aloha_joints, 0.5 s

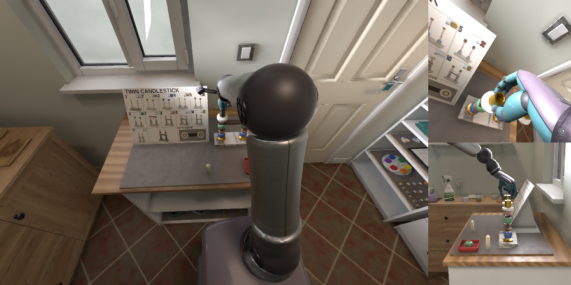R joints -22 24 -17 97 -8 26 25, 610 64 229, -1 1 -100, 98 -17 -1, 22, tips 13 28 124, 24 65 125, 6 65 124, -10 43 56, -22 42 51. Torso joints 704. Base. Head -4 52. Camera 16 148 753, 62 -4 -78, -7 -100 0
[-0.377, 0.417, -0.290, 1.686, -0.148, 0.448, 0.439, 0.23, 0.013, 0.028, 0.124, 0.024, 0.065, 0.125, 0.006, 0.065, 0.124, -0.010, 0.043, 0.056, -0.022, 0.042, 0.051, 0.704, 0.000, 0.000, 0.000, -0.071, 0.901]

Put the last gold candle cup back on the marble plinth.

[-0.778, 0.740, -0.752, 1.351, -0.174, 1.111, 1.499, 0.08, 0.017, 0.046, 0.119, 0.023, 0.057, 0.123, 0.006, 0.059, 0.122, -0.011, 0.043, 0.056, -0.022, 0.042, 0.051, 0.704, 0.000, 0.000, 0.000, -0.071, 0.900]
